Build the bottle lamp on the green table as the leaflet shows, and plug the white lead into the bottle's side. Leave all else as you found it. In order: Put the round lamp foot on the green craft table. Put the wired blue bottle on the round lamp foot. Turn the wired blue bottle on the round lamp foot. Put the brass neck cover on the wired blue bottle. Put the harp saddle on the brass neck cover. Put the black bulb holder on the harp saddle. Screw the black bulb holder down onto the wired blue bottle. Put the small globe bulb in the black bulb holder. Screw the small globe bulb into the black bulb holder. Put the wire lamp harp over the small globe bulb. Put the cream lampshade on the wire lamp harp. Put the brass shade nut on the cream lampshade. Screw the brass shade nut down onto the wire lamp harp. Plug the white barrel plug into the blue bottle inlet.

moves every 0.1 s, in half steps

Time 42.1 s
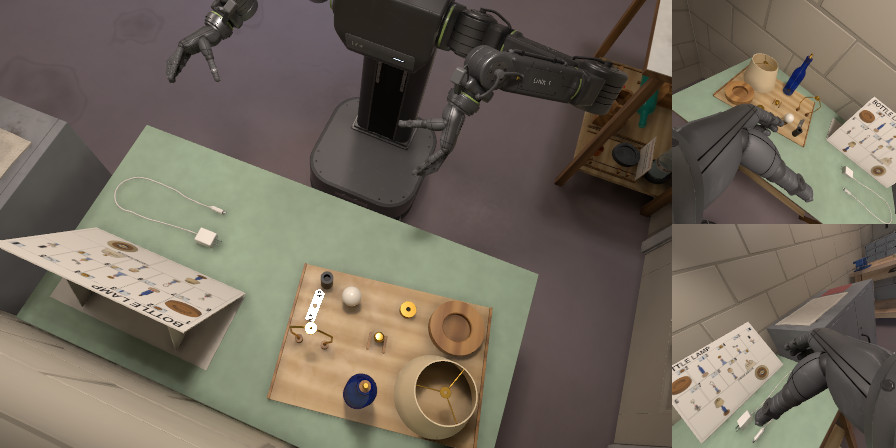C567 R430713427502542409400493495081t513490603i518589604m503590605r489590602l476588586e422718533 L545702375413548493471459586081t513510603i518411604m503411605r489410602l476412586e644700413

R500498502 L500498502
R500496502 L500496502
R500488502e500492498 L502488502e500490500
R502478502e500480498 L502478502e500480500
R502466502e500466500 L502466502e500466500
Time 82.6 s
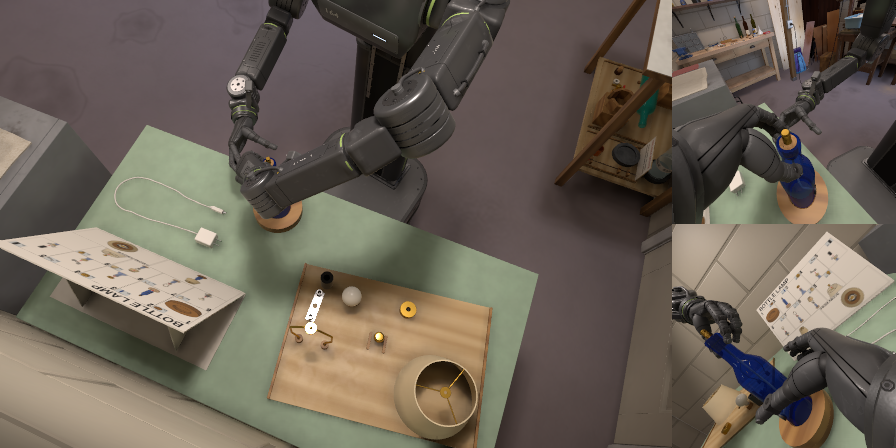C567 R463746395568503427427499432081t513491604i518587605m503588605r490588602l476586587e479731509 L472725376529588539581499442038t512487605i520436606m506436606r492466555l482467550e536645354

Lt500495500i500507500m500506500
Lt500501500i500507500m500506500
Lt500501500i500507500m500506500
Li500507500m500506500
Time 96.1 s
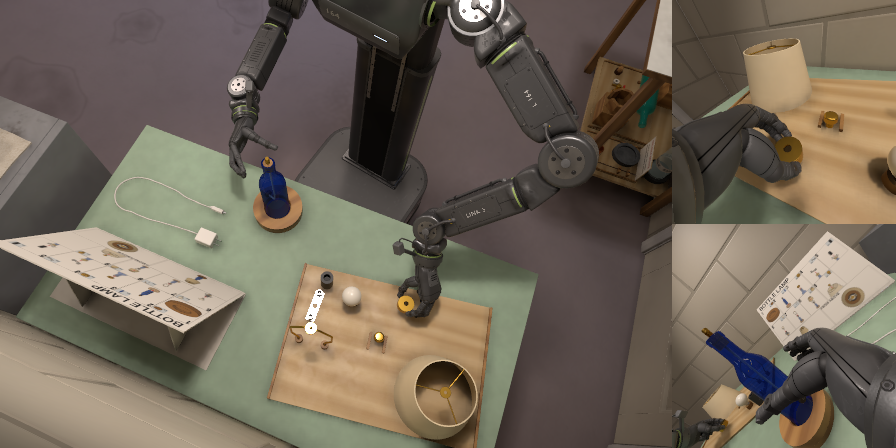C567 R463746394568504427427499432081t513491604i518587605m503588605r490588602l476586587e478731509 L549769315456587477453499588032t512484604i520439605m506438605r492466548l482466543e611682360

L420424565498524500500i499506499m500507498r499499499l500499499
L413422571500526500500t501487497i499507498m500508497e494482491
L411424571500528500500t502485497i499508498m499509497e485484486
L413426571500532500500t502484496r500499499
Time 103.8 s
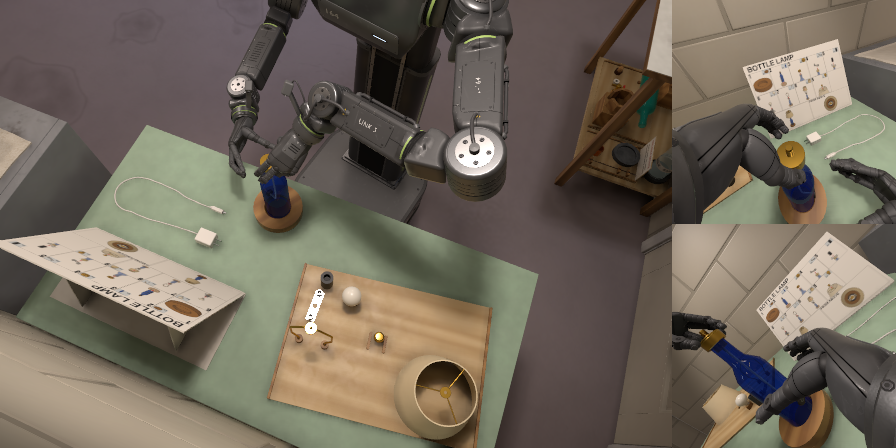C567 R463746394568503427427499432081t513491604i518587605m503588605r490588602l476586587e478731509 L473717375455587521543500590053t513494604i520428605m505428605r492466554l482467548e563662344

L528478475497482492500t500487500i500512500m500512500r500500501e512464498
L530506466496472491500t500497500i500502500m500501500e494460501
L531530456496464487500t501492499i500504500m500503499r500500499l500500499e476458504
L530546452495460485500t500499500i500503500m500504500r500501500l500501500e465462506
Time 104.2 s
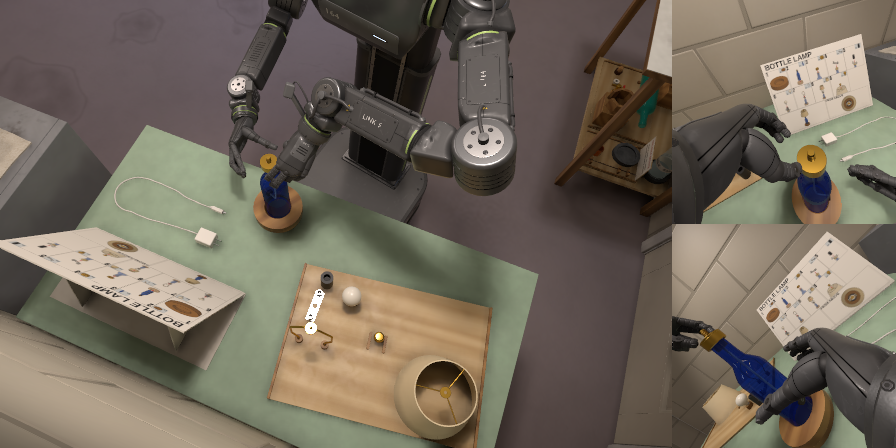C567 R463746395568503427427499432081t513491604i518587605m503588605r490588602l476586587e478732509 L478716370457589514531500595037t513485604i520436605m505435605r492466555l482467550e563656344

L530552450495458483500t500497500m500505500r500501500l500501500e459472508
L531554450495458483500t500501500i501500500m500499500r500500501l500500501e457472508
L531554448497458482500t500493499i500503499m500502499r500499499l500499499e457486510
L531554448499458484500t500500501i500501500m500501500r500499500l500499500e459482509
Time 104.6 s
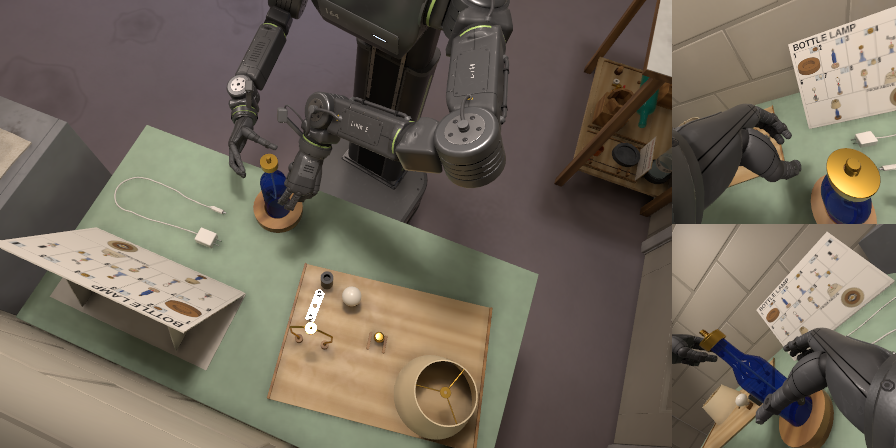C567 R463746394568503427427499432081t513491604i518587605m503588605r490588602l476586587e478731509 L483725361464593502507500600030t513481604i520440605m505438605r492466555l482467550e557652346

L531554448499456484500t500498500i500502500e459492509
L529554448501456484500t500492498i499505499m500505499r500500498l500500499e453490513
L529554448501456484500t500501500i500499500m500501500r500501500l500501500e457500512
L529552448503458483500r500500501
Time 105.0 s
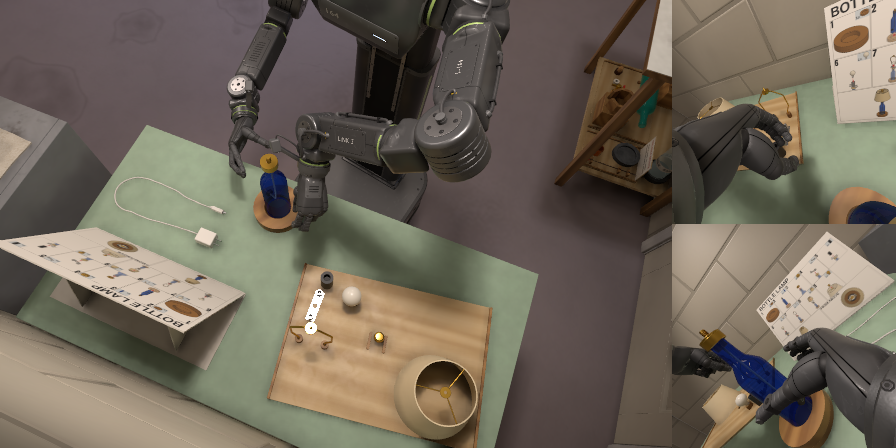C567 R463746394568503427427499432081t513491604i518587605m503588605r490588602l476586587e478731509 L488735351473596495482500598020t513476603i519444604m505442604r492466554l482467549e550651347

L531554448503458483500m500498501l500500501
L531554448505458483500e471520507
L531554448505456485500e471520507
L529554446505456485500e475526507
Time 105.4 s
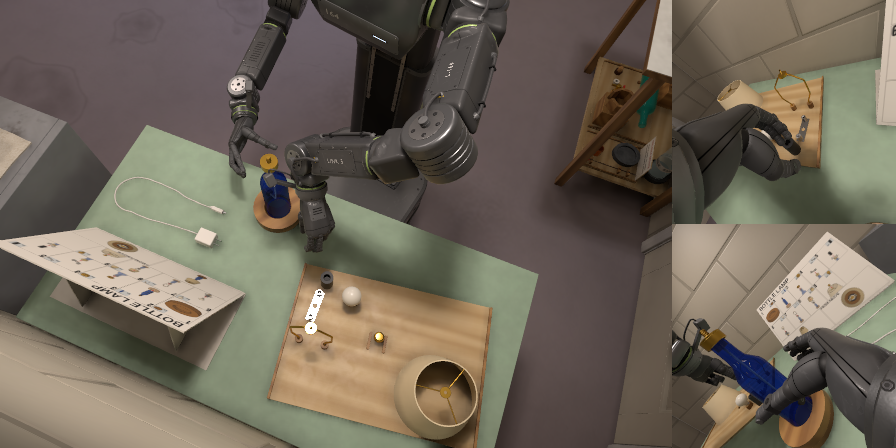C567 R463746394568503427427499432081t513491604i518587605m503588605r490588602l476586587e478731510 L493744342484598493459500591028t513481604i520440605m505441605r492466556l482467550e545654348

L529554446507456484500e484540503
L531554446508458486500e486546503
L531554446510458486500
L529552448510460488500
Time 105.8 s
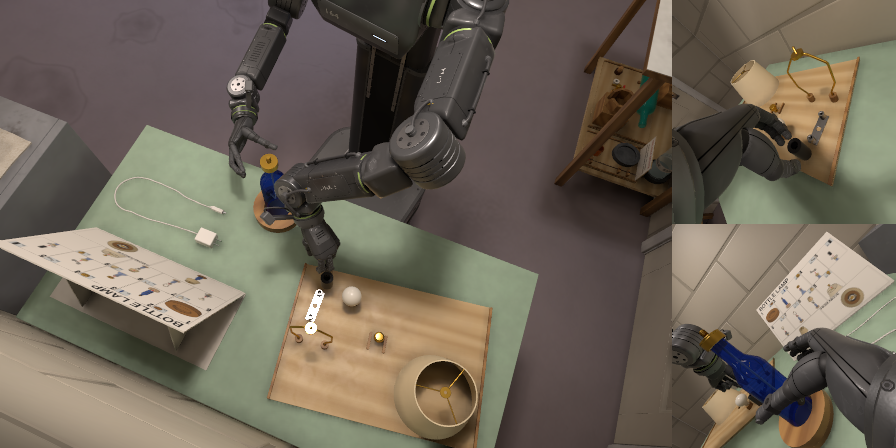C567 R463746395568503427427499432081t513491604i518587605m503588605r490588602l476586587e478732510 L498752334493600494440500580028t513481604i520440605m505441605r492466556l482467550e543661349

L528548452508462490500
L524538463507470493500
L517528472505478495500
hold
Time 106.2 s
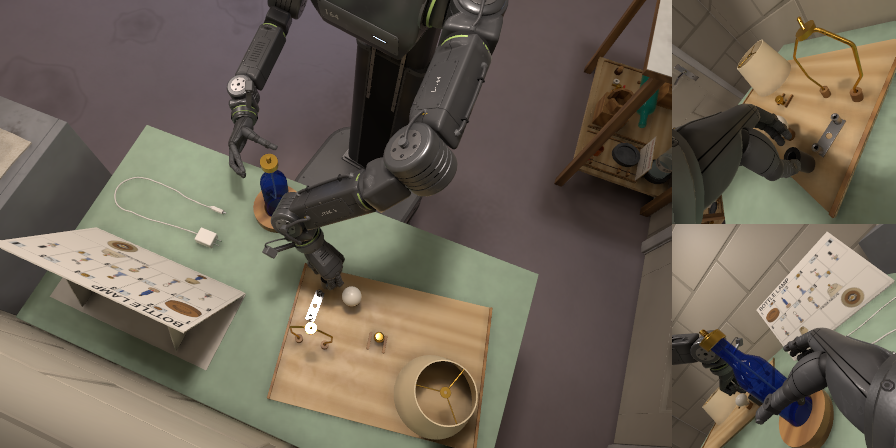C567 R463746394568503427427499432081t513491604i518587605m503588605r490588602l476586587e478732510 L502761326500600499424500565028t513481604i520440605m505441605r492466556l482467550e542669350

L505506493
hold
hold
hold
L495518493
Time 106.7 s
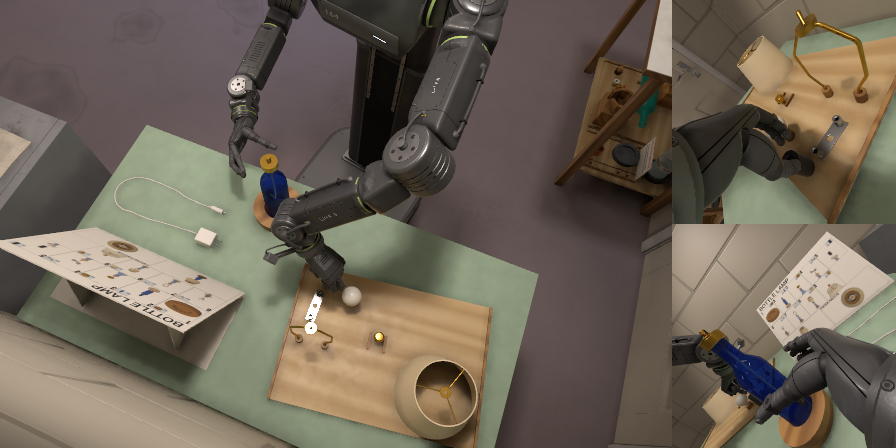C567 R463746395568503427427499432081t513491604i518587605m503588605r490588602l476586587e478732510 L503762325500600500423500563028t513481604i520440605m505441605r492466556l482467550e542670350

L489538486
L484554481
L484556481500498500500
L490550488
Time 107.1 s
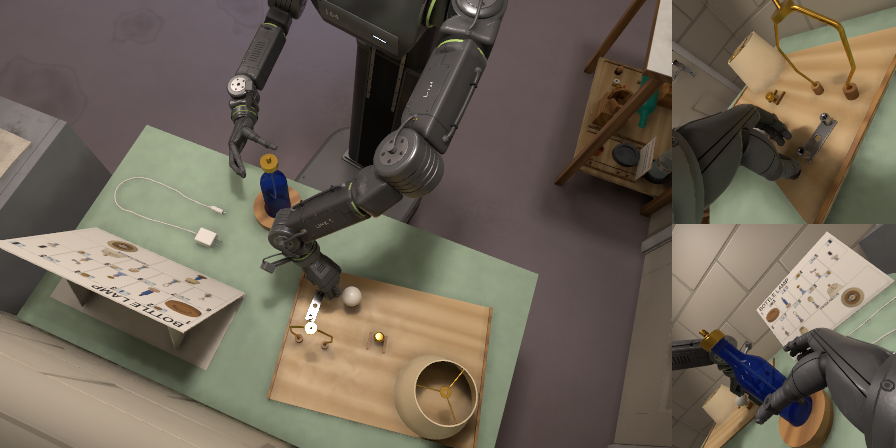C567 R463746394568503427427499432081t513491604i518587605m503588605r490588602l476586587e478732510 L501769322501600500422500563028t513481604i520440605m505441605r492466556l482467550e538678353

L495540495
L500526500
Lt500497500i500502500m500503500
L500516502t500495500i500504500m500505500
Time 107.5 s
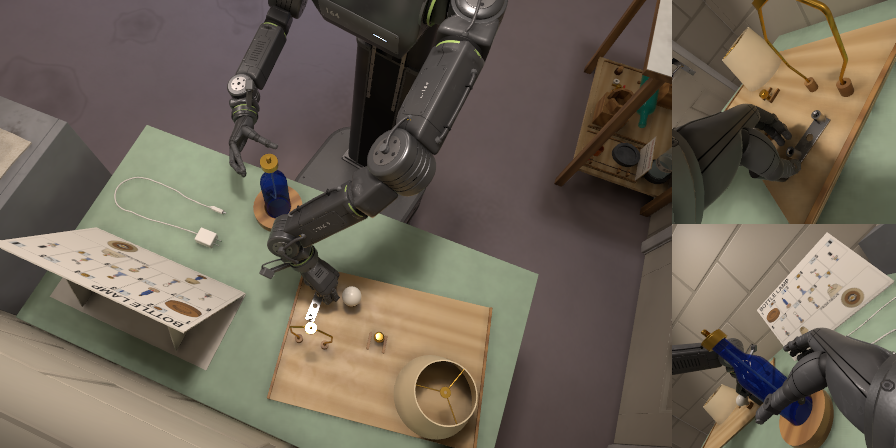C567 R463745395568503427427499432081t513491604i518587605m503588605r490588602l476586587e478732510 L500773321501600500422501563027t513481604i520440605m505441605r492465553l482467550e536682355

Lt500495500m500505500r500501502
Lt500495500i500504500m500505500
Lt500496500i500504500m500505500
Lt500496500i500504500m500505500
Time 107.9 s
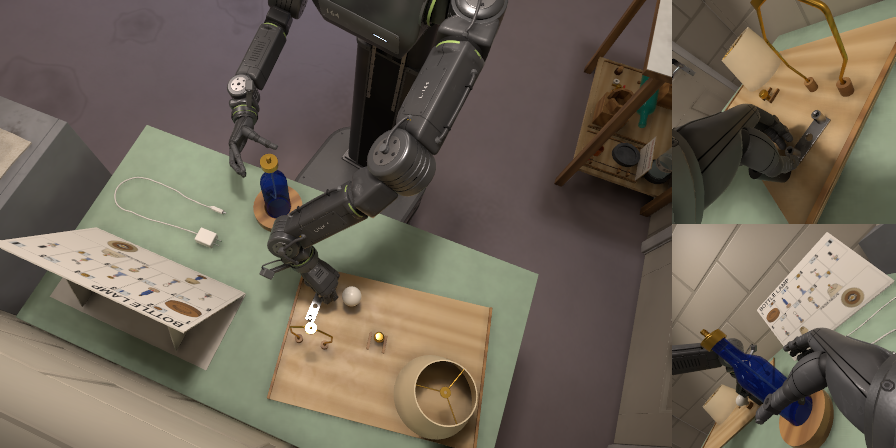C567 R463745395568503427427499432081t513491604i518587605m503588605r490588602l476586587e478732509 L500773321501600500422501563016t513475604i520445605m505448605r492466552l482467550e536682355

Lt500496500i500504500m500505500
Lt500496500i500504500m500505500
Lt499500500i500504500m500501500
Li500504500
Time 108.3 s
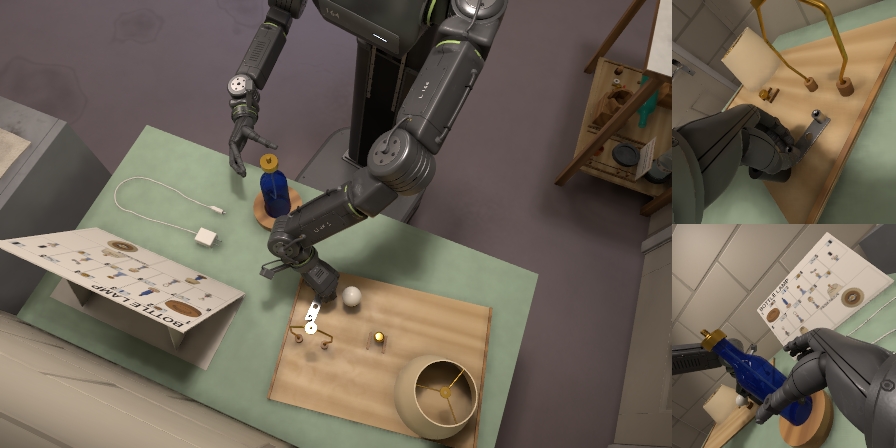C567 R463745395568503427427499432081t513491604i518587605m503588605r490588602l476586587e478732509 L500773321501600500422501563009t513473605i520450605m506451606r492466552l482467550e536682355

Li500504500
hold
Lt501494498i499501499m500503498
Lt501489497i499503498m500505498r499500500l501500498
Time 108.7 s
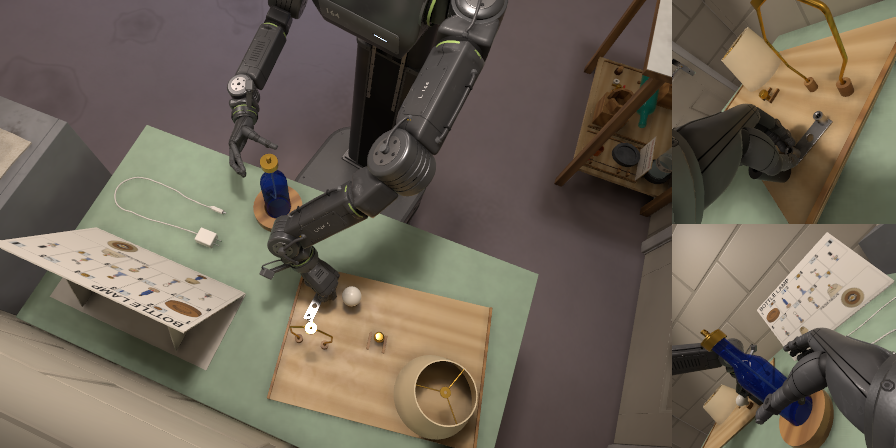C567 R463745395568503427427499432081t513491604i518587605m503588605r490588602l476586587e478732509 L500773321501600500422501563009t512474605i520453605m505451605r492466552l482467550e536682355

Lt501489497r500499498
hold
Lm499505498r500499498l501500498
Lr500500498
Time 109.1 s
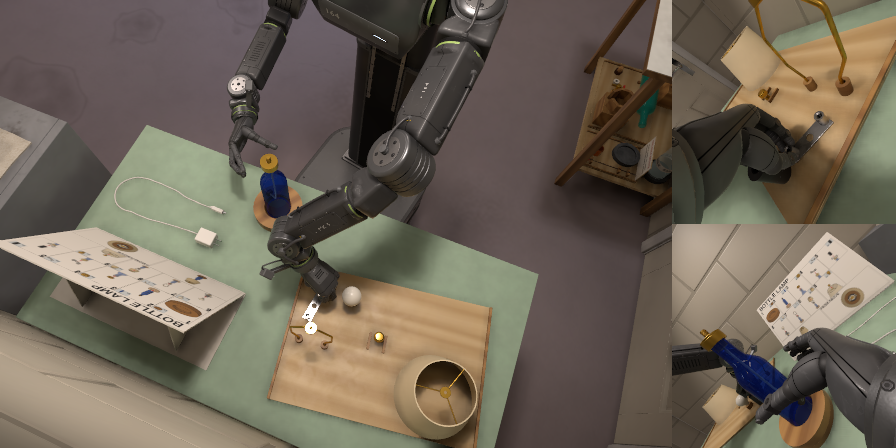C567 R463745395568503427427499432081t513491604i518587605m503588605r490588602l476586587e478732509 L500773321501600500422501563007t513471604i520452605m506452605r492464549l483467548e536682355

Ll500500498
hold
Ll500500498
L501496504e496490501
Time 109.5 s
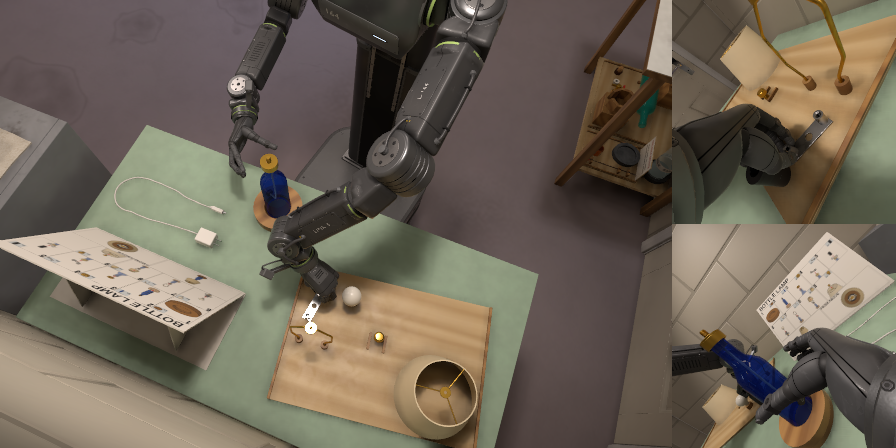C567 R463745395568503427427499432081t513491604i518587605m503588605r490588602l476586587e478732510 L500774321501600500422501563006t513471604i520452605m505452605r492464547l482467546e536682355

L499476504
L496450513498510500500
L494420525498524500500t500494498m500504498l500499499
L491398538498538500500t500495499m500503499
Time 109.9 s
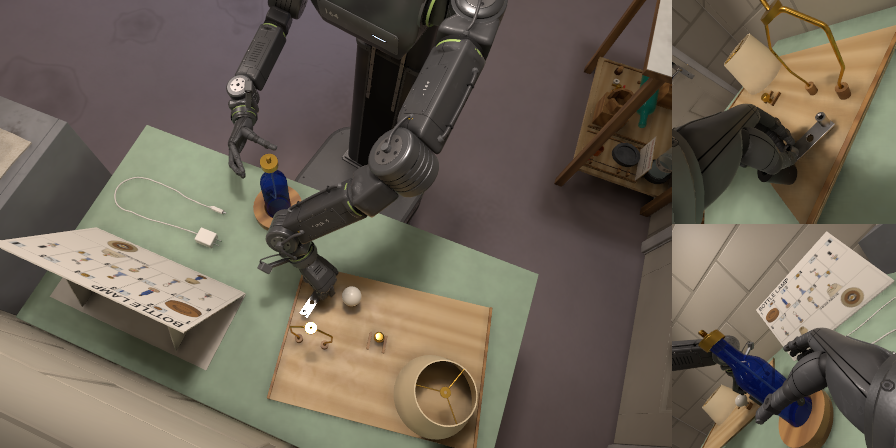C567 R462746394568503427427500432081t513491604i518587605m503588605r490588602l476586587e478731509 L499768322500600499426501567006t513471604i520452605m505452605r492464547l482467544e537676353

L488386547500544500500t500494498e530392474
L485378550500548500500t500493498i499504499m500504498l500499500e518380487
L483376552500550500500t501492498l500499499e512372498
L485376552500550500500e519380503
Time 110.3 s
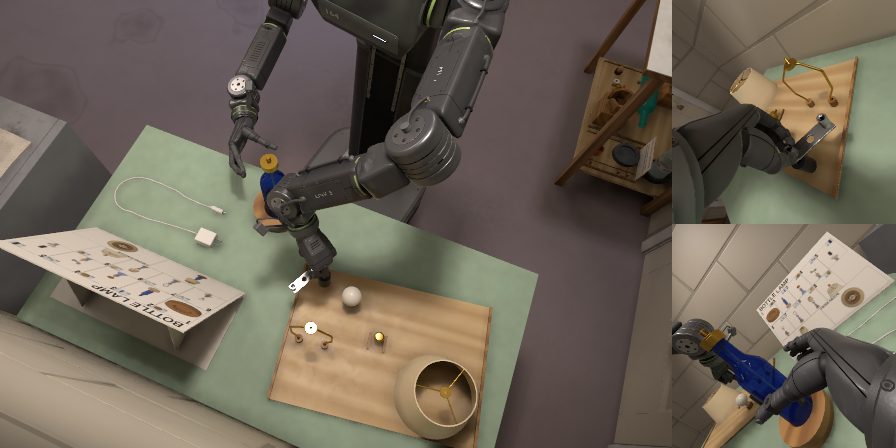C567 R463746394568503427427499432081t513491604i518587605m503588605r490588602l476586587e478731510 L496748330500600498446501584006t512471604i520452605m505452605r492464547l482466544e541657350

L485376553500550500500e526388508
L487376551500550500500r500499499e532398510
L485376552500550500500e527388524
L487382549500550500500e528394530
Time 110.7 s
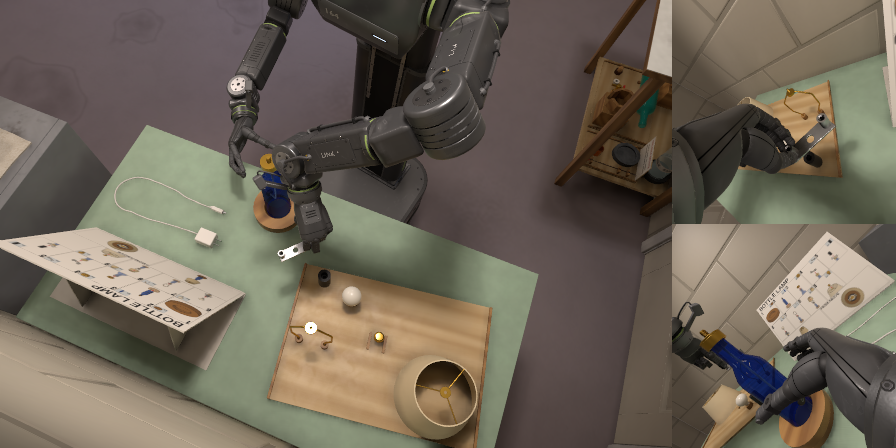C567 R463746395568503427427499432081t513491604i518587605m503588605r490588602l476586587e478731509 L494728338499600498472501596006t513471604i520452605m505452605r492464547l482465543e546638351

L486392547500550500500e532408529
L486406547500548500500e538428521
L487418549500548500500e536442520
L481430562500548500500e524452520
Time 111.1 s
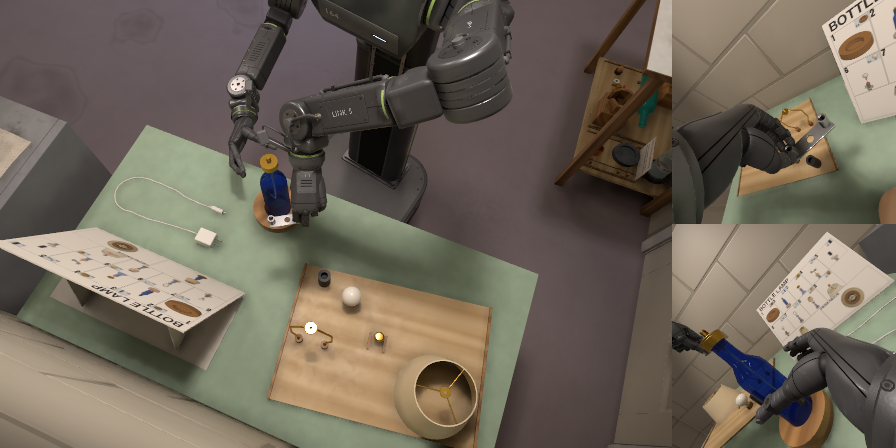C567 R463746395568503427427499432081t513491604i518587605m503588605r490588602l476586587e478731509 L491712346498600498499502600006t513471604i520452605m505452605r492463547l482465543e552624356

L473438586500546500500e505456526
L463452610502546500500e483464528
L459470623502544502500e465474529
L461490619502542502500e456486526
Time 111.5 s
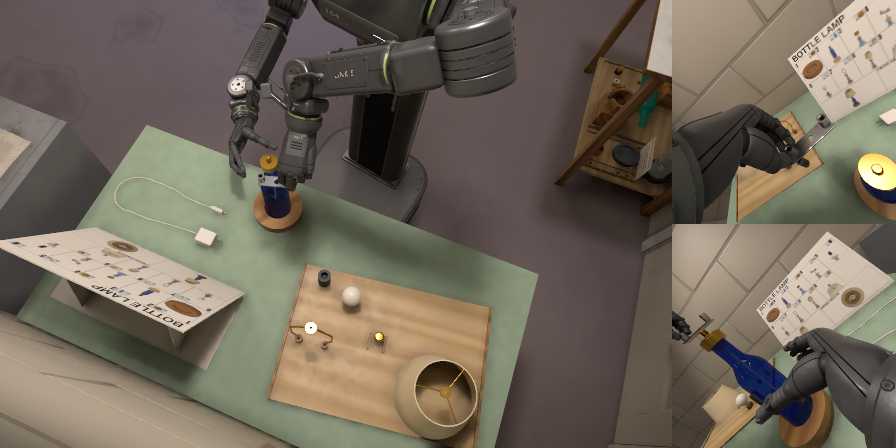C567 R463746395568503427427499432081t513491604i518587605m503588605r490588602l476586587e478731509 L485703362498600499526502597006t513471604i520452605m505452605r492463547l482465543e550618360

L467506599500536502500
L478520571500528500500
L489532541e470530491
L497532519t500495499m500503499r500501501e481532485
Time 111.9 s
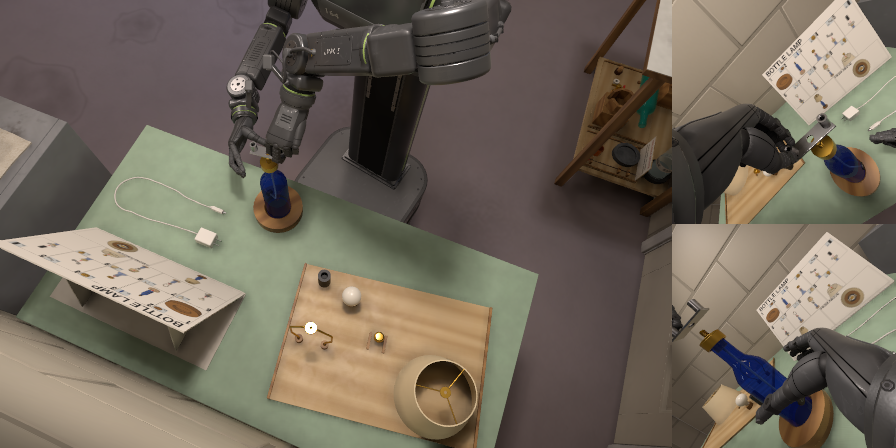C567 R463746395568503427427499432081t513491604i518587605m503588605r490588602l476586587e478731509 L481706375498600499542502591006t513471604i520452605m505452605r492463547l482465543e543618362

L501522508502502502500l500500501e490524488
Lt500495498r500501502
L502502502i499503499
hold
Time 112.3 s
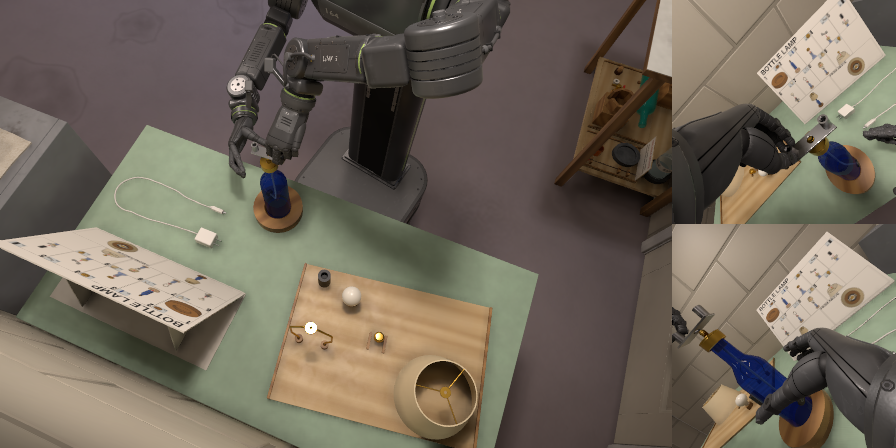C567 R463746394568503427427499432081t513491604i518587605m503588605r490588602l476586587e478731509 L480709376497600500543501590007t512471604i520452605m505452605r492465548l482465544e542621361

hold
hold
L501500496502500502500
L501500492506500501500
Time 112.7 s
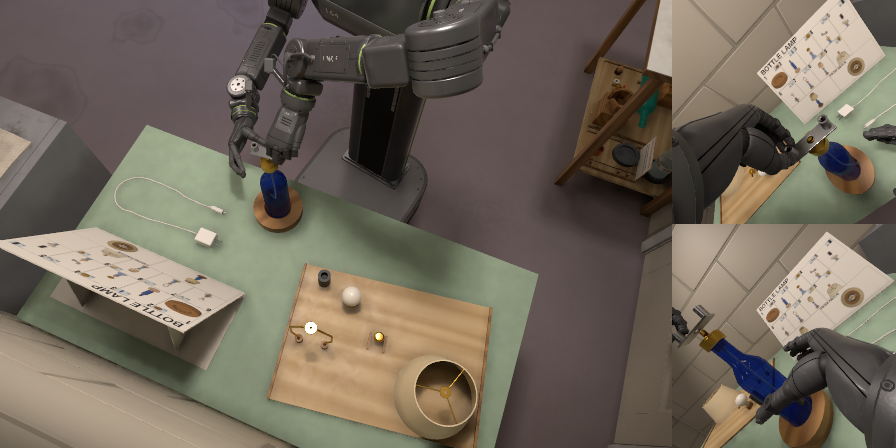C567 R463746395568503427427499432081t513491604i518587605m503588605r490588602l476586587e478731509 L480709376497600500543501590007t512471604i520452605m505452605r492465549l482465544e542621361

L500500490509500503500
L500502490511500502500
L501504492
L501508496
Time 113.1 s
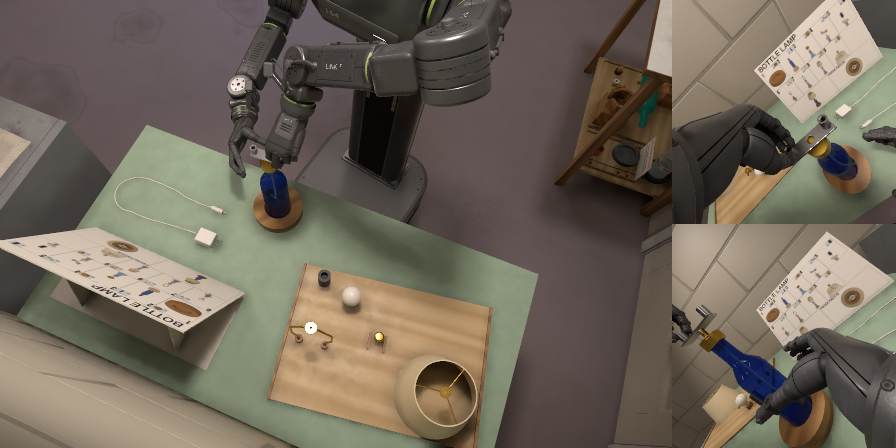C567 R463746395568503427427499432081t513491604i518587605m503588605r490588602l476586587e478731509 L480709374496600505543497590007t512471604i520452605m505452605r492465549l482465544e545623359

L502512500
L502512502
L502512502
L502512502
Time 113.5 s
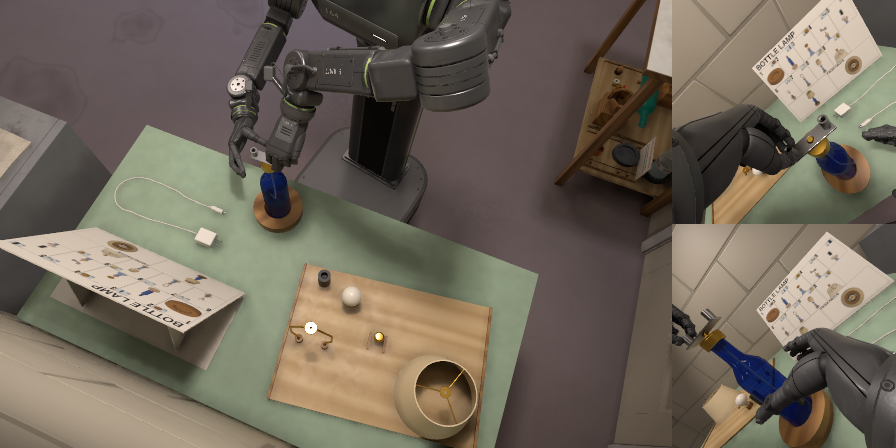C567 R463746395568503427427499432081t513491604i518587605m503588605r490588602l476586587e478731509 L480711374496600506543496590007t512471604i520452605m505452605r492465549l482465544e545624358

L502514502
L502512502
hold
hold
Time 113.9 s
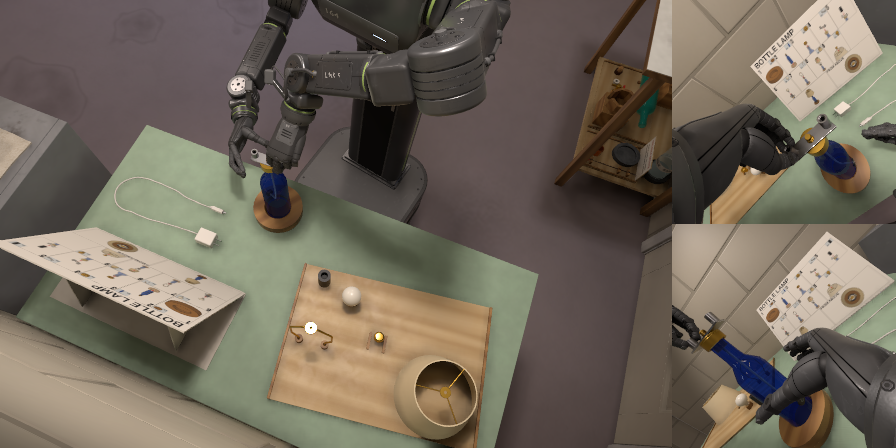C567 R463746395568503427427499432081t513491604i518587605m503588605r490588602l476586587e478731509 L480713374496600506543496590007t512471604i520452605m505452605r492465549l482465544e544626358

hold
R509502482t500498500i500502499m500502500r500502500l500502499 Lt500496499m500502499
R518506462 L500496500t500499500i500501500m500501500
R525508447 L502476498t500501500i500499500m500499500
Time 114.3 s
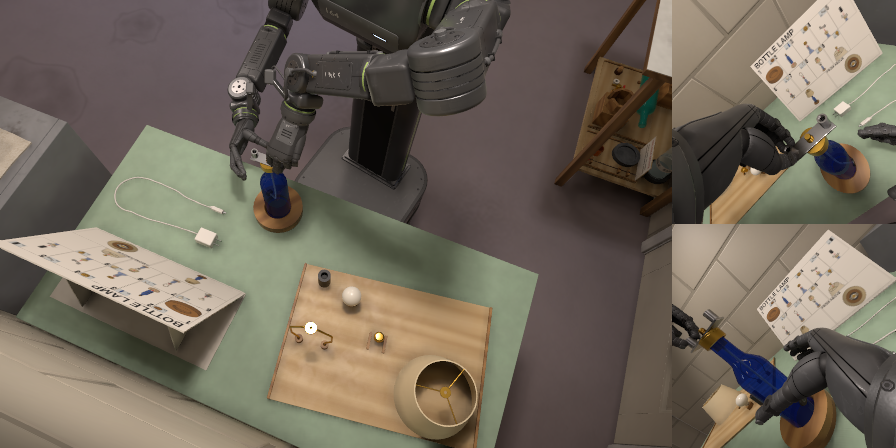C567 R464746392568503427427499432081t513490603i518588604m503589605r489590602l476587586e478732507 L480713374496600506543496590007t512472604i520452605m505452605r492465549l482465544e544626358

R530510440500502500500 L506458491
R534508443 L523480467t500501500i500499500m500499500e540486495
R535506449e493512461 L538520442498500498500t500501500i500498500m500498500
R536504455e482508469 L549560422t500505500i500494500m500494500e551550458
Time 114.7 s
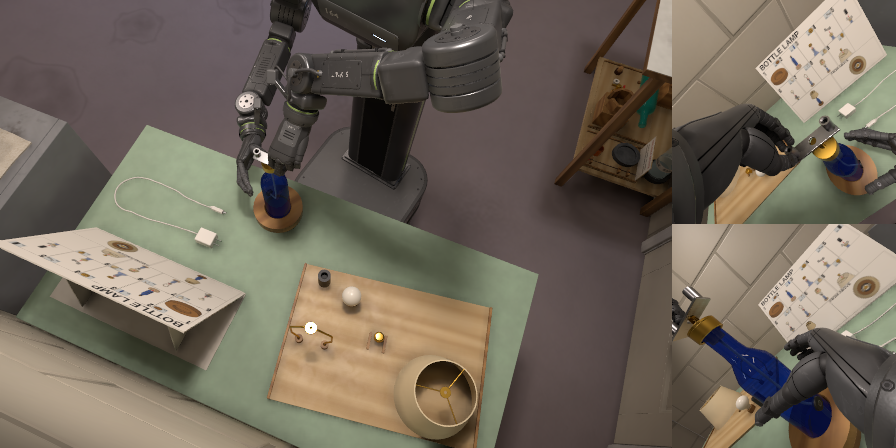C567 R469748383568503427427499432081t513490603i518589604m503590605r489590602l476588586e479735500 L482710369496600506543497590010t512473604i520450605m505450605r492465549l482465544e549624357

R533502459 L551584413497500496500t500510500i500489500m500488500r500501502l500501503e559582446
R530502466 L553594411495500497500t501515500i500484500m500484500r500502503e572608440
R528500473t500504501i500493501m500497500r500497500l500498501 L553598413i500486500m500486500r500502503l500500503e580624447
R519498484t500506501i500491501m500495500r500495500l500497502 L556598415494500499500t501508500r500502503l500500502e588630458
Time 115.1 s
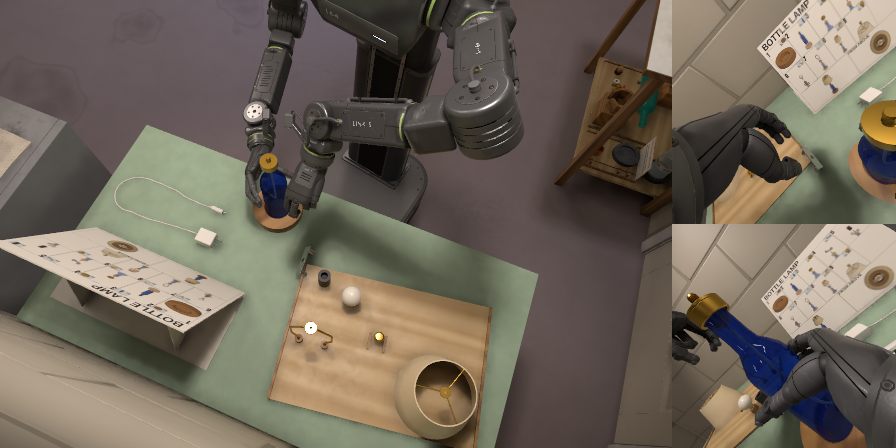C567 R474748376568503426426500432081t513490603i518587604m503589605r489589602l476587586e478736495 L491725355498600504543497590039t512486604i520435605m505435605r492466551l481466547e560639348

Rt500506501i500492501m500495500r500495500 L556598415493500497500r500500504l501501503e588628472
Ri500494500m500495500r500495500e499500496 L555598413e583616485
Rt500498500i500494500m500495500r500495500l500497502 L553598411495500497500e568596496
Ri500494500m500495500r500495500l500496502 L552594415l500500501e555580502
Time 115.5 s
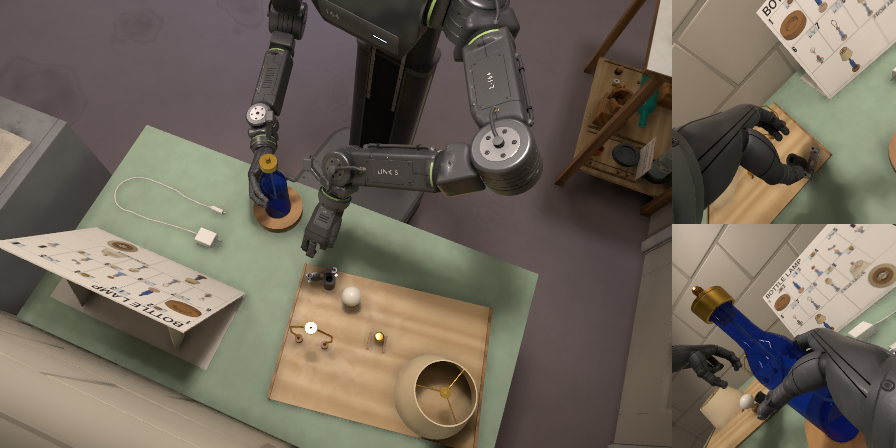C567 R475748375568503426426499432072t513495604i518577605m503583605r490582602l476584588e478736495 L499741340499600502543498590046t513490604i520431605m505431605r492467555l482467550e574659344

Ri500494500m500495500r500495500 L549588422496502499500e544572506
Ri500494500m500495500r500495500l501497501 L540570438e532554506
R500500502i500494500m500495500r500495500l501496502 L528550454496500499500e517536505
Ri500500501m500495500r500495500 L516528475e507520503
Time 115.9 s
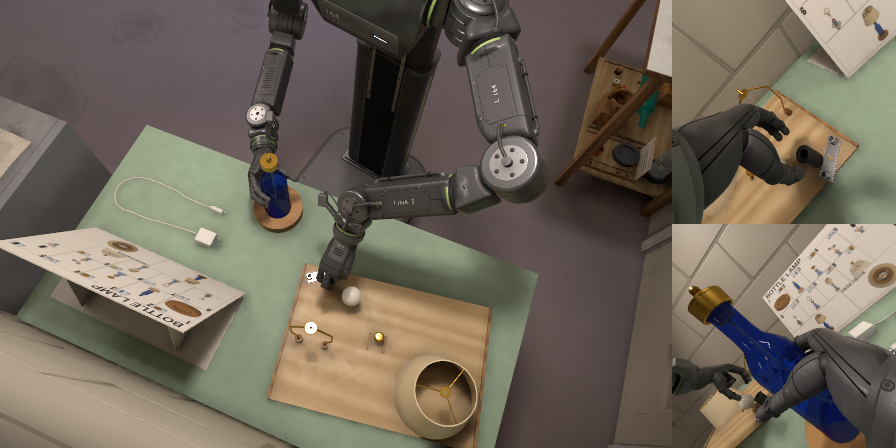C567 R475748375568503426426499432069t513492604i518571605m503577605r490576602l477579590e478736495 L507754328500600501544499590046t513490604i520431605m505431605r492466555l482467550e580668345

Ri500501500m500495500r500495500l500495502 Le502512502
Rm500495500r500495500l500492501
Ri500501500m500495500r500495500l500497501
Ri500501500m500495500r499500500l500503499
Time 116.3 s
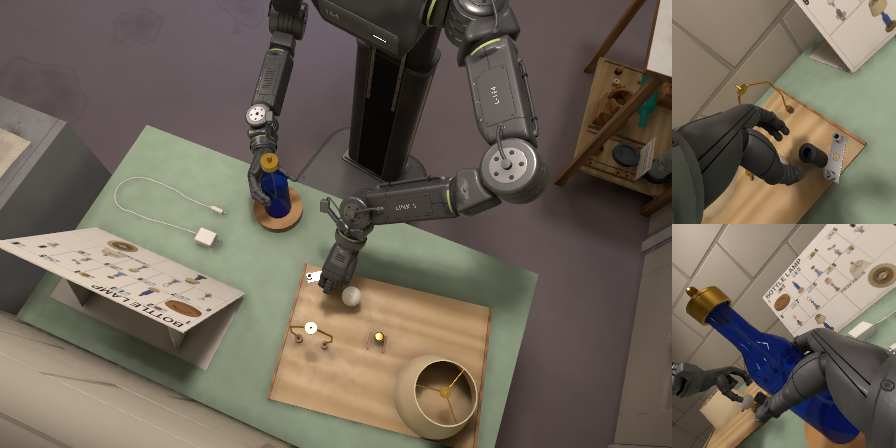C567 R475748375568503426426499432067t513492604i518572605m503571605r490571602l477573592e478736494 L507756327501600500544500590046t513490604i520431605m505431605r492466555l482467550e580669345

Rm500495500r500501500
Rt500506502i500498500m500499500r500499500l500499500 L500498502
Rt500518503i500492500m500496499l499500500
Rt501533502i499485499m500493499r500496500l500496501
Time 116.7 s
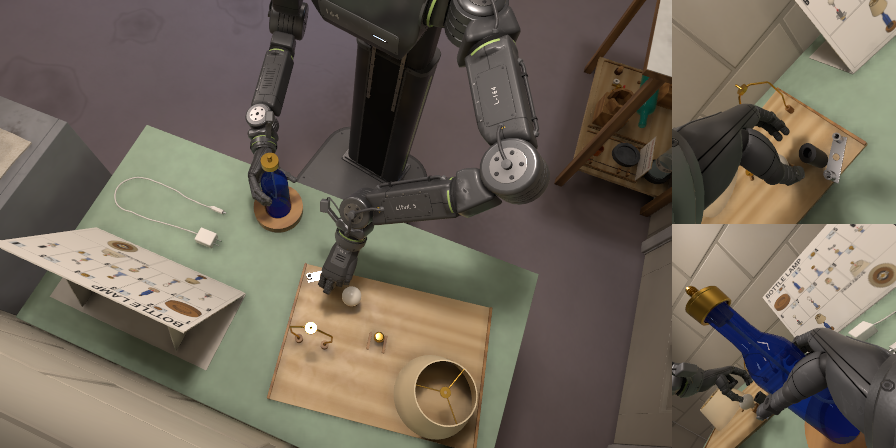C567 R475748375568503426426499432060t513497605i518571605m503569605r489571602l477576591e478736494 L507756327501600500544500590046t513490604i520431605m505431605r492466555l482467550e580669345

Rt501541498i499480497m500488497r500494499l500495501
Rt501535497m500487497r500492499
Rt501533495i500479496m500485496
Rr501492499 L498498502
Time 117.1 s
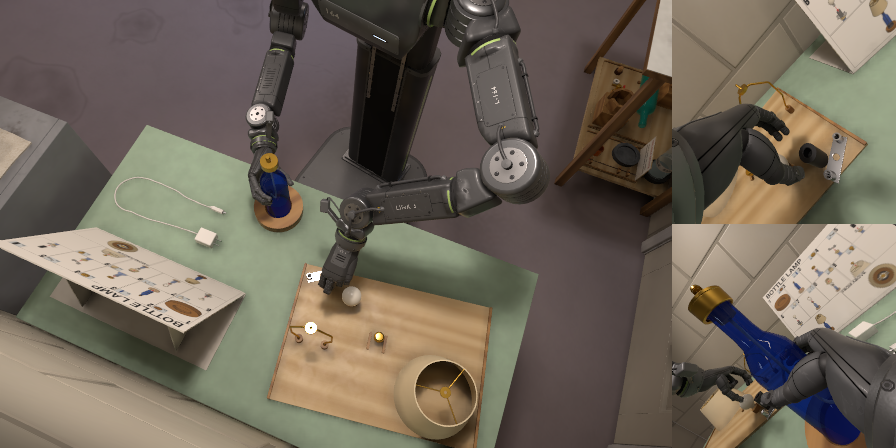C567 R475748375568503426426499432048t514507606i517569605m503569605r489570602l477574592e478736494 L507756327501600500544500590046t513490604i520431605m505431605r492466555l482467550e580669345

Rr501492499
Rt500530496r501492499l500497501
L498498502
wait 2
Rt499530496l500498501 L497518505
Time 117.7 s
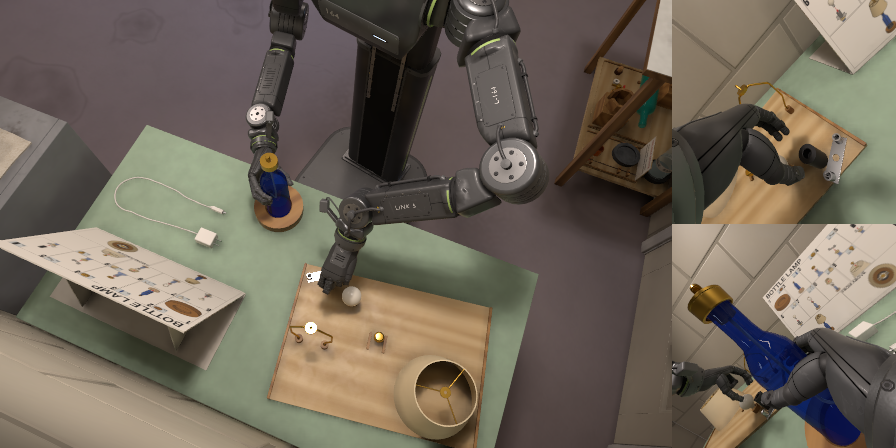C567 R475748375568503426426499432048t514508606i518568605m503568605r489570602l477574592e478736494 L507756327501600500544500590046t513490604i520431605m505431605r492466555l482467550e580669345

L493540505500498500500
L491554506500496500500
L491556504
Rt498530496m501487497l501497501 L494550503e478530504
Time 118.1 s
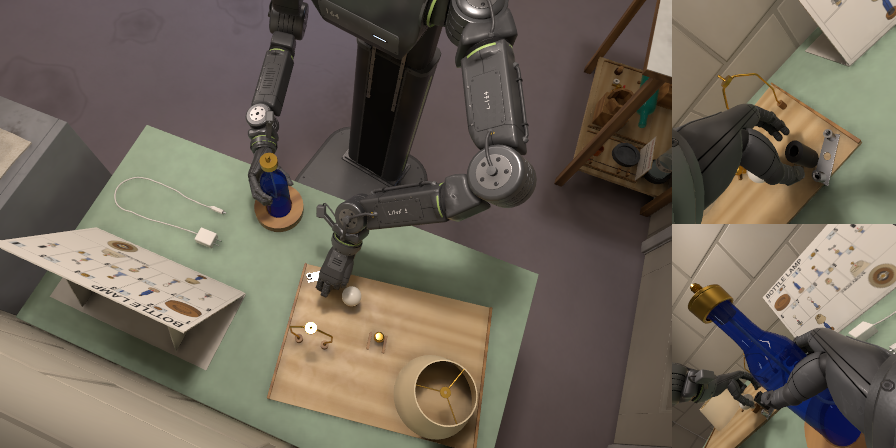C567 R475748375568503426426499432048t514508606i518568605m503568605r489570602l476576592e478736494 L506765327501600500542499591046t513490604i520431605m505431605r492466555l482467550e577675346

L496540503e480524504
L498524502e488514502
Le494508501
Rt497530496i499481497l501497501
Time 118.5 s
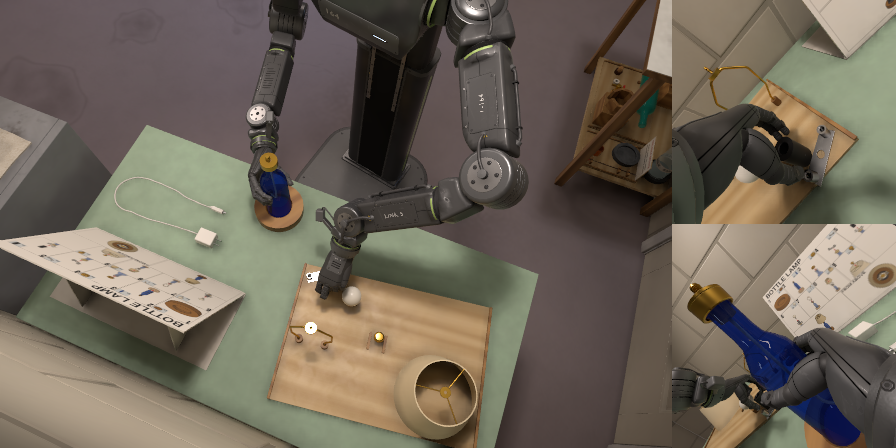C567 R475748375568503426426499432048t514508606i518568605m504568605r490570602l477576591e478736494 L505769327501600500542500591046t513490604i520431605m505431605r492466555l482467550e574678346

Lt500497500i500503500m500503500
Lt500495500i500505500m500505500
Lt500495500i500505500
Lt500495500i500505500m500505500
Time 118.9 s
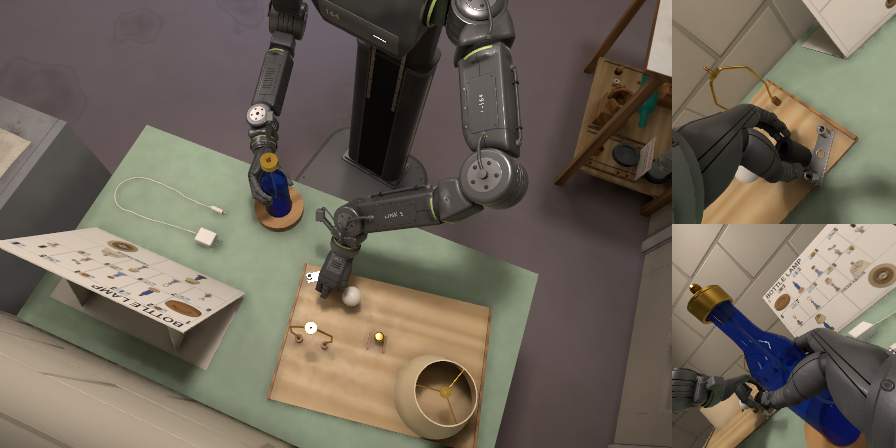C567 R475748375568503426426499432048t514507606i517568605m504568605r490570602l477576591e478736495 L505769327501600500542500591037t513486604i520436605m505436605r492466555l482467550e574678346

Rt496530496 Lt500496500i500505500m500505500
Lt500496500i500505500m500505500
Lt500496500i500505500m501505500
Lt500496500i500505500m501505500
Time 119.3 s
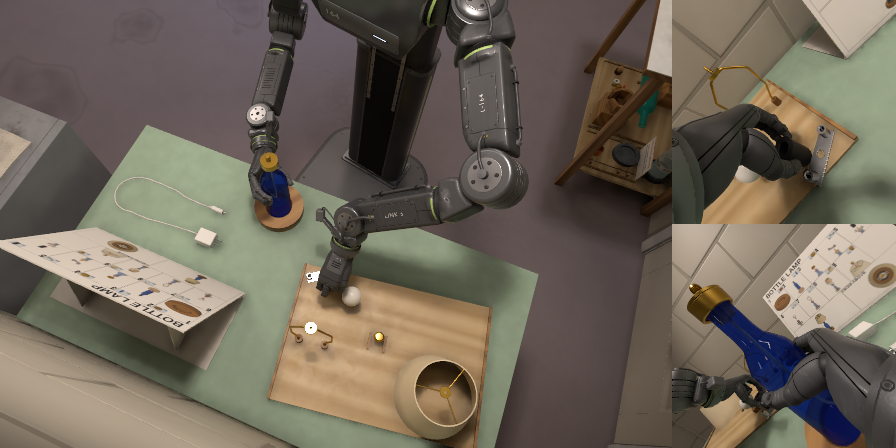C567 R475748375568503426426499432048t513507605i517568605m504568605r490570602l477576591e478736495 L505769327501600500542500591027t513482605i520442605m505442605r492466555l482467550e574678346

Lt500496500i500505500m500505500
Lt500499500i500501500m500501500
Lt500491498i499504499m500504498r500500499l500500499
Lt501482495i499507498m500507497r500500497l500500498
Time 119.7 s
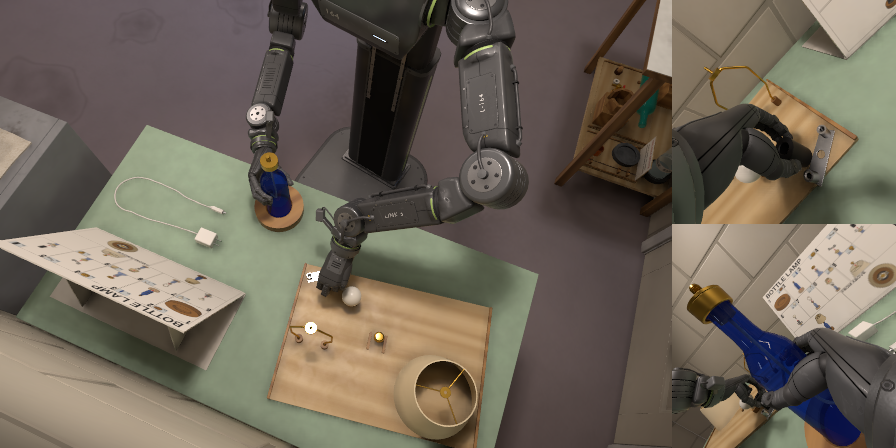C567 R475748375568503426426499432048t513507605i517568605m504568605r490570602l477576591e478736495 L505769327501600500542500591025t513481605i520443606m506444605r492466555l482467550e574678346

L500500502t502478493i499510497m499509496l501500498
Ll501500498
Lt502479494i499512497m499511496r500500498l501500498
Lr500500498
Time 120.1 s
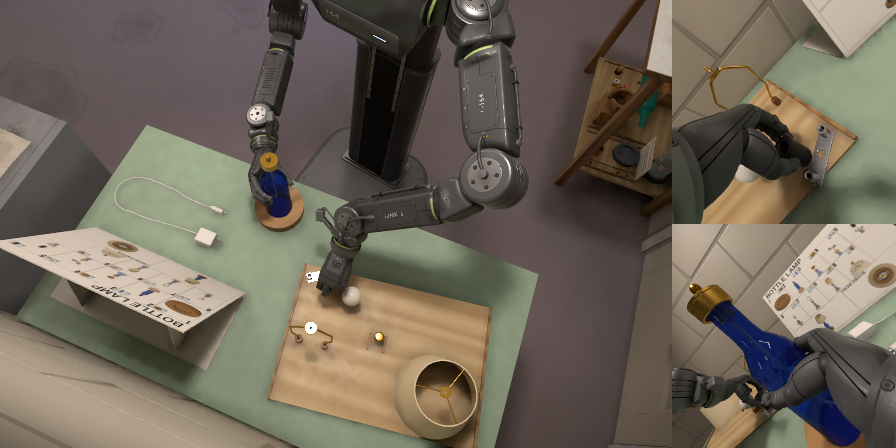C567 R475748375568503426426499432048t513507605i517568605m504568605r490570602l477576591e478736495 L505769327501600500542500591023t513479604i521443605m505444605r492467552l483467547e574678346

Rt495530496i500482497l502497501 Lr500500498l500500498
hold
Lr500500498l500500498
L503490504
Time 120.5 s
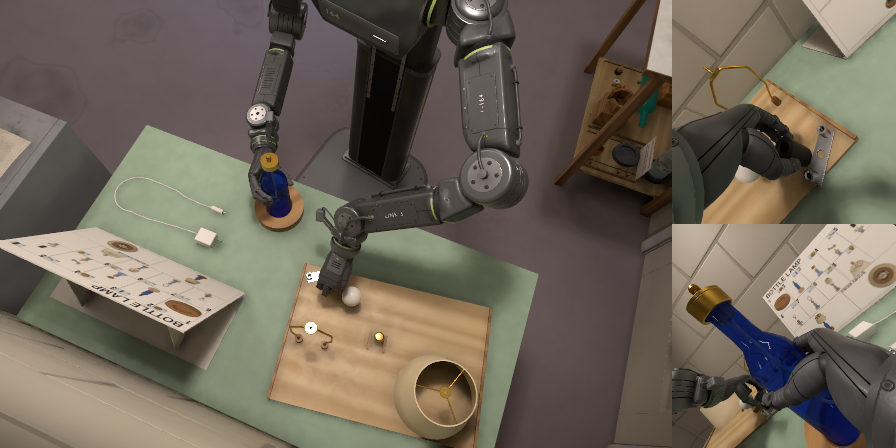C567 R475748375568503426426499432048t513507605i518567605m504568605r490570602l477576591e478736495 L505769327501600500542500591023t513480604i521444606m505444605r492467550l482467545e574678346

L505474507
L523464524r499499499l500499499
L550468550e551482503
L556464573e554482504
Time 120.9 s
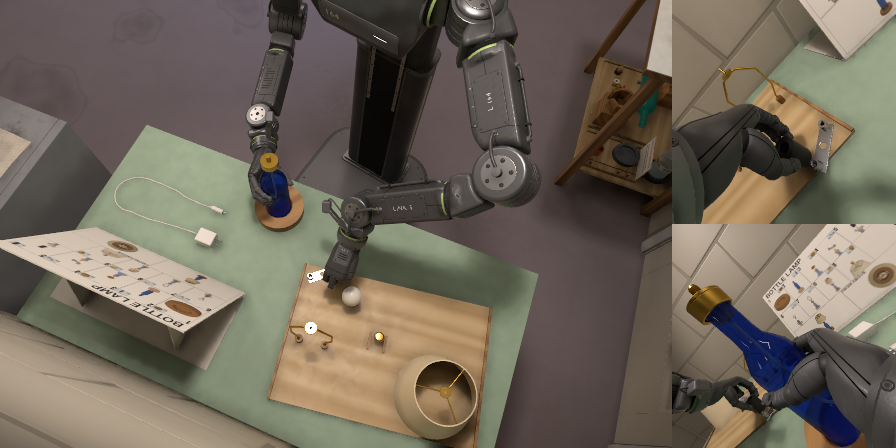C567 R475748375568503426426499432048t513507605i518567605m504568605r490570602l477576591e478736494 L510764332501600500542500591023t513480604i521444606m505444605r491466549l482466544e579676346

L534446587r500499499l500499499e541480503
Rl500498501 L500422591e514474497
L471404589e484468493
L455396586e463462488
